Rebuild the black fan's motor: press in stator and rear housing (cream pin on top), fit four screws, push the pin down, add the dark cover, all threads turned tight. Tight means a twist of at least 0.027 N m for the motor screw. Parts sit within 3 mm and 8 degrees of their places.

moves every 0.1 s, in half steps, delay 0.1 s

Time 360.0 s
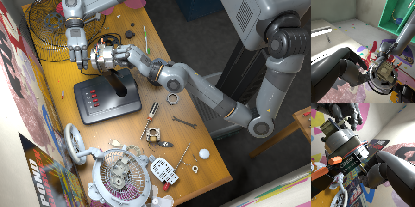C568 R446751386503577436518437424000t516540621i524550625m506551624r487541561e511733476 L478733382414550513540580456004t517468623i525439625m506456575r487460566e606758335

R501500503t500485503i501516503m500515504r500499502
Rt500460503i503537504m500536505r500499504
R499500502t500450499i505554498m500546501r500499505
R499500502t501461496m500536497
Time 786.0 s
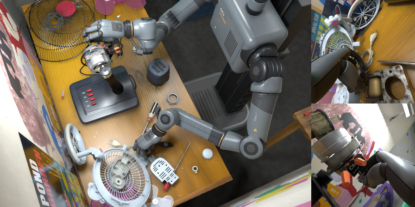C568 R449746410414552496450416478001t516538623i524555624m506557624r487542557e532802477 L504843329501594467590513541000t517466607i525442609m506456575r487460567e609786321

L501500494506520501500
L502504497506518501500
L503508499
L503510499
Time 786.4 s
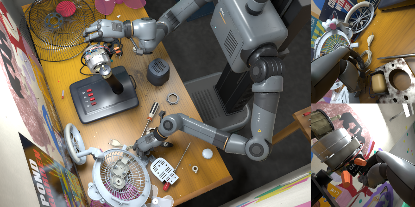C568 R449746410414552496450416478001t516538623i524555624m506557624r487542557e532802477 L504844328497595470594513531000t517466607i525442609m506456575r487460567e612782319

L502514501
L502516501
L502512501501500498500
L503510502t502501501
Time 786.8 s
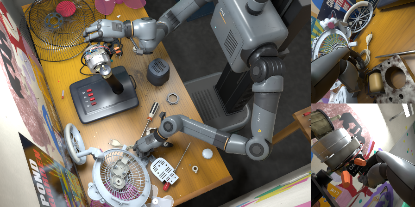C568 R450746410414552496450416478001t516538623i524555624m506557624r487542557e532802477 L504845328497596471594512530000t515465607i525442609m506456575r487460567e611783319

L503508502500500500500t503501501
L503508502
L503508502499500502500
L504504500499500506500t504502502
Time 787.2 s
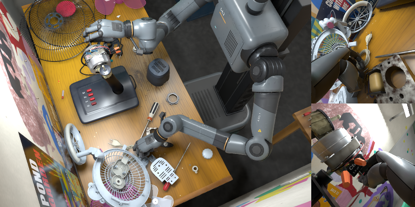C568 R450746410414552496450416478001t516538623i524555624m506557624r487542557e532802477 L504845328497596471595512530000t516465607i525442609m506456575r487460567e612783319

L507502500498498511500
L510502503498498508500t504502502
L510504511
L508504514499500502500
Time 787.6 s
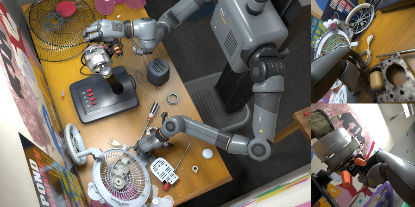C568 R450746410414552496450416478001t516538623i524555624m506557624r487542557e532802477 L505845328493595470594517530000t518464607i525442609m506456575r487460567e614783319

L508504517t502503501
L508506517t502504501
L508506517t501504501
L508506514
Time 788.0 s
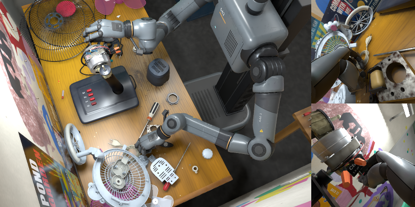C568 R450746410414552496450416478001t516538623i524555624m506557624r487542557e532802477 L506845331492595470594517530000t518465607i525442609m506456575r487460567e614784320

L508506510
L506506506
hold
Rt506529486r500501499 Lt501503501
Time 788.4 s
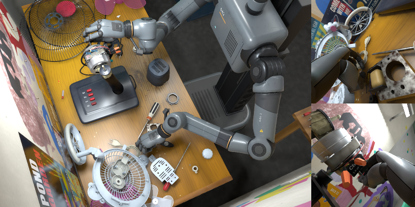C568 R449746410414552496450416478001t516538623i524555624m506557624r487542557e532802477 L506845332492595470594517530000t518465607i525442609m506456575r487460567e615784320

hold
L503504502t500503502
L503502499500500500500
L499498495501500498500
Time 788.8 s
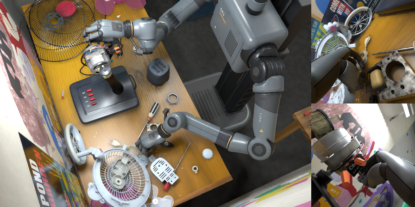C568 R449746410414552496450416478001t517538623i524555624m506556624r486543556e532802477 L506845332493595470594517530001t518466608i525442609m506456575r487460567e615784320

L496496488502502497500
L493494481503504495500
L491496480503504495500t500499499
L492498483502502497500t499498498
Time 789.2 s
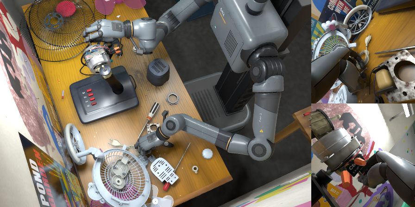C568 R449746410414552496450416478001t517538623i524555624m506556624r486543556e532802477 L505844329496596472595513528003t518468609i525442609m506456575r487460567e613782318

L496500491
L499500497
L500502500500502500500t500499500
hold
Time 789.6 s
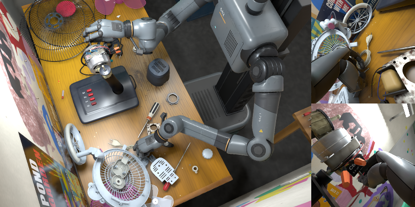C568 R449746410414552496450416478001t517538623i524555624m506556624r486543556e532802477 L504845327496596472596511527001t517466607i525442609m506456575r487460567e613782318

L502498501500500500500
L502498501
hold
L503504499e499496497
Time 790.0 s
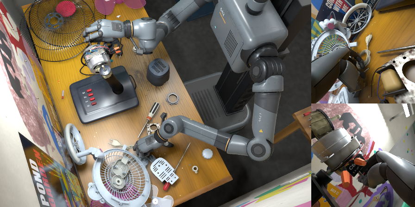C568 R449746410414552496450416478001t517538623i524555624m506556624r486543556e532802477 L504845327497596472596511527000t517466608i525442609m506456575r487460567e613782318

L504506500
L503508499
L502508501
L502506501
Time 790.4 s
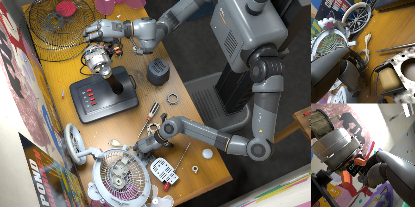C568 R449746410414552496450416478001t517538623i524555624m506556624r486543556e531802477 L504846327496596472596512527000t517466608i525442608m506456575r487460567e612782318

hold
hold
Lt500495500i499504500
hold
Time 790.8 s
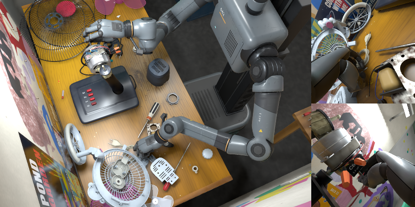C568 R449746410414552496450416478001t517538623i524555624m506556624r486543556e531802477 L504846327496596472595512527000t517465608i525442609m506456575r487460567e613782318

Li499505500
Lt500496500i500499500
hold
Lt500496500i500498500
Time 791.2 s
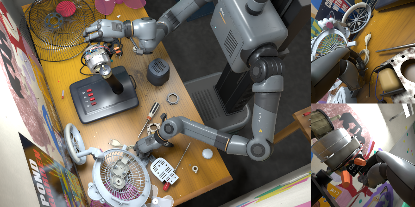C568 R450746410414552496450416478001t517538623i524555624m506556624r486543556e531802477 L504846327496596472595512527000t517459608i525444609m506456575r487460567e612782318

Lt500496500
Lt500496500
Lt500499499i500502500
Lt501497498i500504499m500500497r500500498
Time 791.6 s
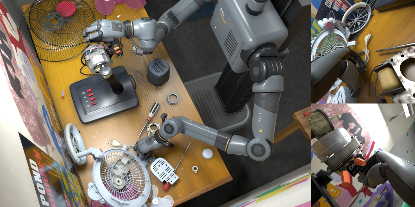C568 R450746410414552496450416478001t517538623i524555624m506556624r486543556e531802477 L504846327496596472595512527000t517456608i525443609m506456575r487460567e613782318

Li500505498r500500497
Lm500500497r500500497
L502502504m500500497r500500497
L501500505m500500497r500500497
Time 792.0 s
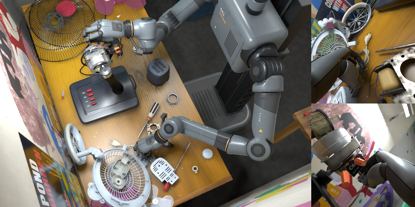C568 R449746410414552496450416478001t517538623i524555624m506556624r486543556e531802477 L504846328496596472595512527000t517456607i525444609m506456571r487460563e612782318

L501500510m500500497r500500497
L500498512m500500497r500500497
L500496512m500500497r500499498
L499494509r500499498
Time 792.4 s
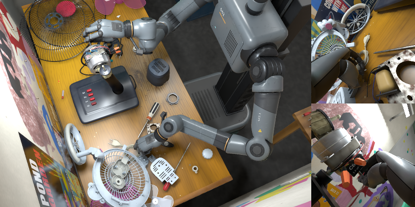C568 R449746410414552496450416478001t517538623i524555624m506556624r486543556e531802477 L504846330496596472596511527000t517456607i525445608m506456567r487459559e612783319

L499492506m500499498r500499499
L500494504r500499499
hold
hold
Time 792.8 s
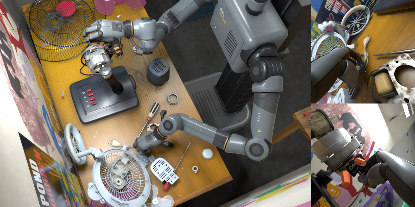C568 R449746410414552496450416478001t517538623i524555624m506556624r486543556e531802477 L504845331496596472596511527000t517456607i525445608m506455565r487458558e611783319

L503498499
Lt501499499i500501499m500500501r500500501
L501500498499500497500m500501502r500500502
L500504496498500492500m500501503r500501502
L499508495498500492500i500502500r500501502
L500508496
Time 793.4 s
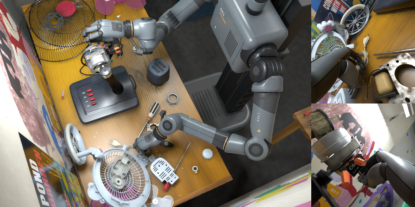C568 R449746410414552496450416478001t517538623i524555624m506556624r486543556e531802477 L504846330500596471596508527000t517456607i525445608m506456567r487459560e610782319

L498506499t501497499i500503499
L496504500m500500499r500499499
L492504502m500499498r500499498
L487504506r500499498
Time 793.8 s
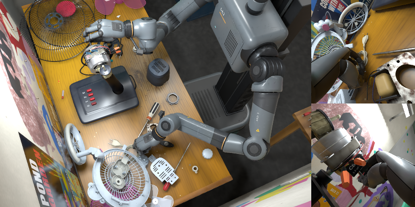C568 R450746410414552496450416478001t517538623i524555624m506556624r486543556e532802477 L503846330500596471596508527000t517457607i525447608m506456567r487458560e609783319

L486504508t501496498
L487504506m500500499r500500499
L490504505
hold
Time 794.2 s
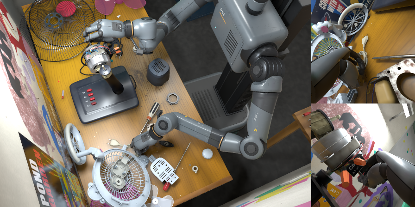C568 R450746410414552496450416478001t517538623i524555624m506556624r486543556e532802477 L500846331500596471596508527000t517456607i525447608m506455566r487458558e606784320

hold
hold
L498504503
L495504504
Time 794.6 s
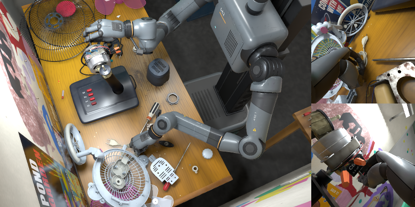C568 R450746410414552496450416478001t517538623i524555624m506556624r486543556e532802477 L499846331500596471596508527000t517456607i525447608m506455565r487458558e606784320

L496504502
hold
hold
L503498499
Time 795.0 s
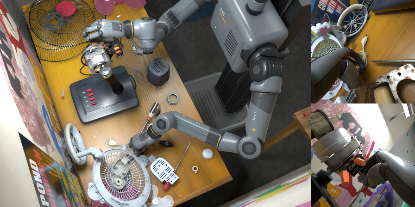C568 R450746410414552496450416478001t517538623i524555624m506556624r486543556e532802477 L499846331500596471596508527000t517456607i525447608m506455565r487458558e605785321

L505492499t501501500i500499500m500501503r500501502
L510490492t500507500i500496500m500500506r500502506
L514490488501498503500t500511501i500494501m500500506r500502507
L518492485501498505500m500500506r500500506
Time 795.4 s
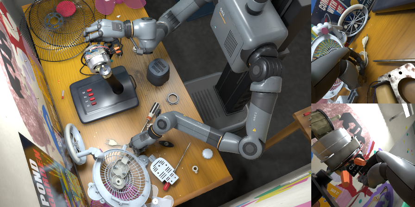C568 R450746410414552496450416478001t517538623i524555624m506556624r486543556e532802477 L500845330500596471596508527000t517460607i525444608m506456570r487460562e607783319

L519496484501498505500t500505500r500500503
Rm500487493 L516498486
L512500491501498503500m500500501e513490494
L506500494
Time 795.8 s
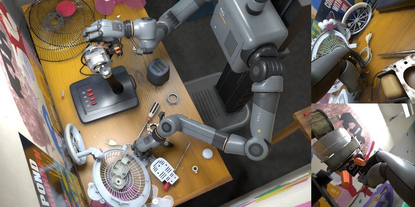C568 R450746410414552496450416478001t517538623i524555624m506556624r486543556e532802477 L503844327498596472595510529003t517467607i525440609m506456574r487460566e611781318

hold
hold
hold
hold
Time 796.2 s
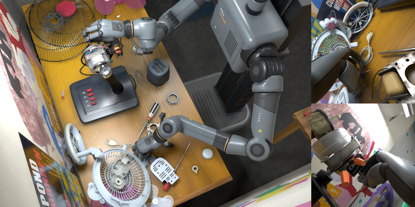C568 R450746410414552496450416478001t517538623i524555624m506556624r486543556e532802477 L503844327497596472595511529003t517467607i525440609m506456575r487460566e611781318

L502500501
L503500499
hold
L503500499
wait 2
L504502500500500507500
L507506500500500512500
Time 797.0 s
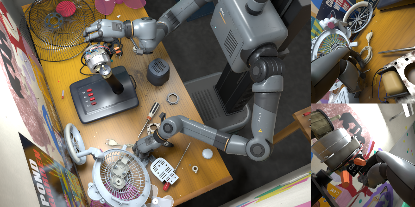C568 R450746410414552496450416478001t517538623i524555624m506556624r486543556e532802477 L504845327496596472595513529003t517467607i525440609m506456575r487460566e612782318

L505508499499500509500
L503508499
L500506500
L500504500
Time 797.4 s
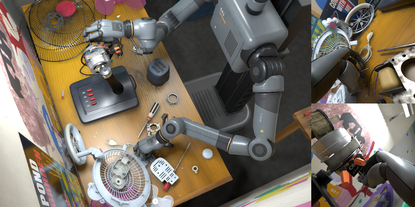C568 R450746410414552496450416478001t517538623i524555624m506556624r486543556e532802477 L504846327492596472594516529003t517467607i525440609m506456575r487460566e614783319

L500502500
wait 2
L500504500t500495501i499505500
hold
L500504500i500505500
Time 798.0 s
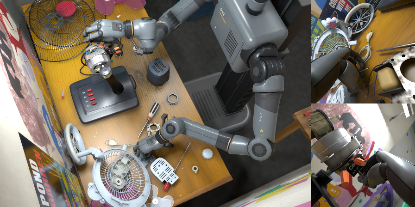C568 R450746410414552496450416478001t517538623i524555624m506556624r486543556e532802477 L504847327492596472594516529000t516464607i525444609m506456575r487460566e614783319

Lt501497500i500505499
Lt501497500i500505499
L501504498i500504500
Lt501501500i500501500
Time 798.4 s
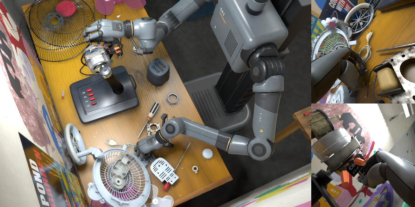C568 R450746410414552496450416478001t517538623i524555624m506556624r486543556e532802477 L504847327492596472594517529000t517461608i524448609m506456575r487460566e614783319

L503502499t501499499i500502499m500500499r500500499
L502498501t501497498i500503498m500500497r500500497
L502496504
L501492505m500500497r500500497
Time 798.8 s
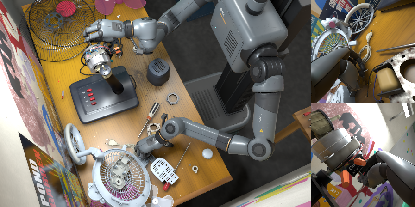C568 R450746410414552496450416478001t517538623i524555624m506556624r486543556e532802477 L504846327492596472594516529000t517462607i524448609m506456572r487460564e614783319

L501488505t501497499i500502499m500500497r500500497
L501486505t501498499m500500497
Lr500499498
hold
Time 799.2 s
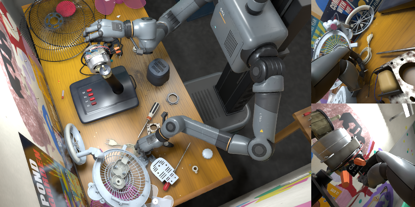C568 R450746410414552496450416478001t517538623i524555624m506556624r486543556e532802477 L504844328492596472594516529000t517462607i524448609m506456569r487460561e614783319

Lr500499500
hold
L502496501
L499486509
L496474518
